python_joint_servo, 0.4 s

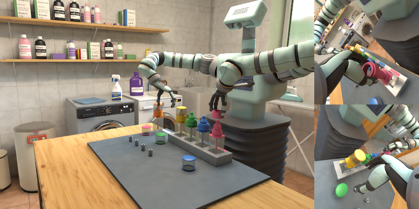R joints 83 67 -80 105 154 -80 -53, 390 -153 1069, 0 0 -100, -50 86 0, 64, tips 12 1 104, 18 78 106, 3 78 105. L joints 87 75 -83 128 136 -57 -32, 319 125 1077, 0 0 -100, 25 97 1, 44, tips 13 -10 105, 18 -67 105, 3 -67 105. Torso joints 325. Base. Camera 979 761 1284, -50 -84 -19, -86 51 0
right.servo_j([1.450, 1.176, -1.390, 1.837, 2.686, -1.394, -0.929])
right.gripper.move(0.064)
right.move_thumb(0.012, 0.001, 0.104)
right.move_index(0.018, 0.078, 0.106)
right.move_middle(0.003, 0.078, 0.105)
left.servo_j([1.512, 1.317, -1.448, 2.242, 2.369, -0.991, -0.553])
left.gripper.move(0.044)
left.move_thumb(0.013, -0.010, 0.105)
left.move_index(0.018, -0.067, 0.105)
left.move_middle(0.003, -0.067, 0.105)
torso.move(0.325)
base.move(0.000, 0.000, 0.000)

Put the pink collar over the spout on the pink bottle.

right.servo_j([1.275, 1.061, -1.425, 1.681, 2.543, -1.308, -1.100])
right.move_thumb(0.012, 0.002, 0.104)
right.move_index(0.018, 0.077, 0.105)
right.move_middle(0.003, 0.077, 0.105)
left.servo_j([1.502, 1.315, -1.452, 2.243, 2.358, -0.984, -0.556])
left.gripper.move(0.029)
left.move_thumb(0.014, -0.034, 0.100)
left.move_index(0.017, -0.052, 0.103)
left.move_middle(0.004, -0.057, 0.103)
torso.move(0.328)
